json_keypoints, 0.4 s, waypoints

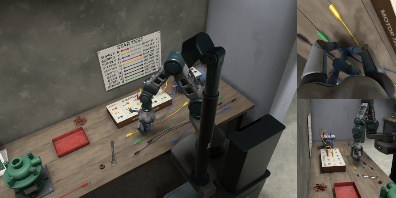R 432 184 807, -1 7 -100, 11 -99 -7, 0, tips 0 -38 159, 19 0 159, 0 -23 98, -7 0 153. Base. Camera -532 624 2006, 67 -32 -67, -49 -87 -7
{"arm": {"points": [433.2, 175.0, 926.9, 430.8, 193.7, 808.0, 433.0, 173.9, 806.5], "thumb": [0.0, -37.9, 158.9], "index": [19.1, 0.0, 159.2], "middle": [0.0, -23.4, 97.9], "ring": [-6.9, 0.0, 152.7]}, "base": [0.0, 0.0, 0.000]}

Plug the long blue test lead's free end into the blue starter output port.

{"arm": {"points": [433.8, 175.8, 930.6, 431.0, 194.3, 811.6, 433.3, 174.5, 810.2], "thumb": [0.0, -37.8, 158.9], "index": [6.2, 0.0, 152.9], "middle": [0.0, -23.9, 97.9], "ring": [3.0, 0.0, 146.8]}}
